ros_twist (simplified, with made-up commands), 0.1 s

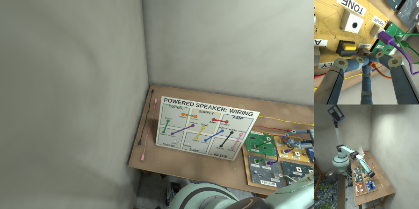R 385 -407 56, 3 66 -75, 2 75 66, 3, tips 0 -3 143, 11 6 146, -11 6 146. Base. Camera 36 225 754, 53 11 -84, 20 -98 0

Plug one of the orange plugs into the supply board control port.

twist: {linear: {x: 0.000, y: 0.000, z: 0.000}, angular: {x: 0.00, y: 0.00, z: 0.00}}
gripper: {position: 0.013}
thumb: {thumb_x: 0.000, thumb_y: 0.105, thumb_z: -0.081}
index: {index_x: 0.058, index_y: -0.047, index_z: 0.040}
middle: {middle_x: -0.061, middle_y: -0.047, middle_z: 0.040}
cmd_vel: {linear: {x: 0.000, y: 0.000}, angular: {z: 0.00}}
